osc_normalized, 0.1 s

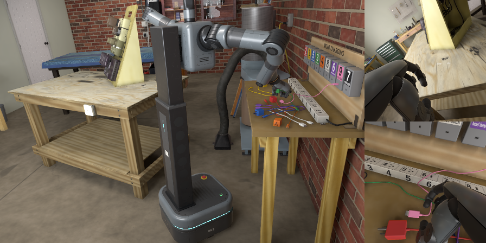R 516 -227 915, 20 41 -89, 78 -62 -11, 15, tips 17 25 107, 26 68 109, 6 44 75, -13 40 67. L 182 523 1061, -5 17 -98, 81 -56 -14, 14, tips 17 -25 108, 26 -67 109, 6 -44 75, -13 -40 66. Base. Camera -643 -1356 1438, 37 84 -39, 90 -43 -8

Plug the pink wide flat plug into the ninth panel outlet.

[0.002, 0.000, -0.009, 0.006, -0.003, -0.004, 0.68, 0.000, 0.000, 0.000, 0.000, 0.000, 0.000, 0.000, 0.000, 0.000, 0.000, 0.000, 0.000, 0.000, 0.000, 0.000, 0.000, 0.000, 0.000, 0.72, 0.000, 0.000, 0.000, 0.000, 0.000, 0.000, 0.000, 0.000, 0.000, 0.000, 0.000, 0.000, 0.000, 0.000, 0.000]
